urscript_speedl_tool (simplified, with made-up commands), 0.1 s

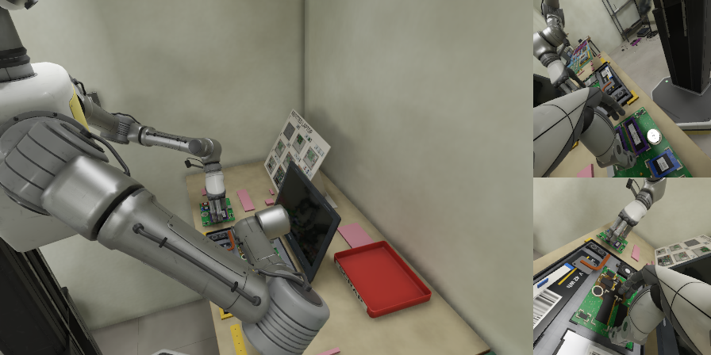R -53 716 741, 0 100 2, -23 -2 97, 64, tips 12 11 134, 25 91 135, 7 91 135, -11 43 71. L -230 717 963, -1 100 4, -25 -4 97, 71, tips 12 -8 134, 25 -95 136, 7 -94 135, -11 -43 71. Base. Camera 1602, -3 52 86, 100 6 0

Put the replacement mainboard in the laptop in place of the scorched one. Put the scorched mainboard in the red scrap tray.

right: speedl(in_tool([0.001, -0.003, 0.034, 0.00, 0.01, -0.04]), a=5)
right: rq_move(97)
right: set_thumb([0.000, 0.000, 0.000])
right: set_index([0.000, 0.000, 0.000])
right: set_middle([0.000, 0.000, 0.000])
right: set_ring([0.000, 0.000, 0.000])
left: speedl(in_tool([0.001, 0.001, 0.034, 0.00, 0.00, 0.00]), a=5)
left: rq_move(81)
left: set_thumb([0.000, 0.000, 0.000])
left: set_index([0.000, 0.000, 0.000])
left: set_middle([0.000, 0.000, 0.000])
left: set_ring([0.000, 0.000, 0.000])
set_base([0.000, 0.000, 0.00])
